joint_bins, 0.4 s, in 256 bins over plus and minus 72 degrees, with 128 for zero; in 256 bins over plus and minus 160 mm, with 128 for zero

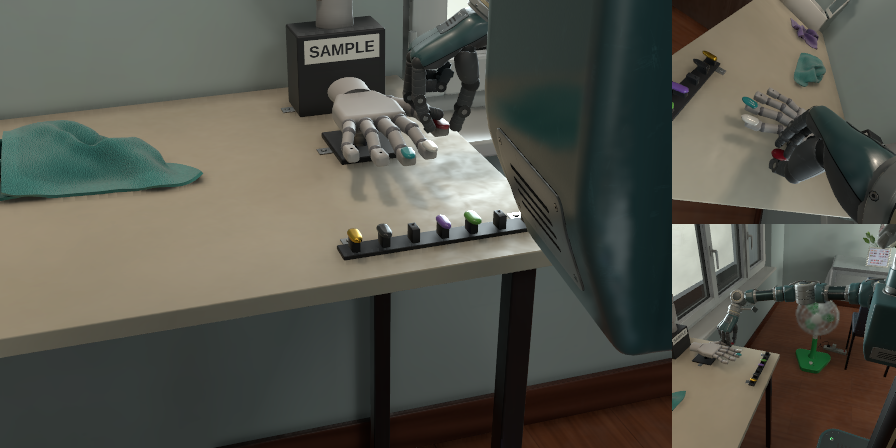R joints 78 11 -84 30 120 -68 -77, 693 -18 70, 1 4 -100, 10 99 4, 11, tips 17 24 125, 21 56 126, 5 44 115, -9 33 67, -20 34 60. Torso joints 641. Base. Camera -444 301 534, 88 -15 -46, -17 -98 -2

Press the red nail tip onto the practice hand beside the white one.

128 128 128 127 128 128 127 15 127 134 127 128 128 128 128 135 132 128 128 128 128 128 128 128 128 128 128
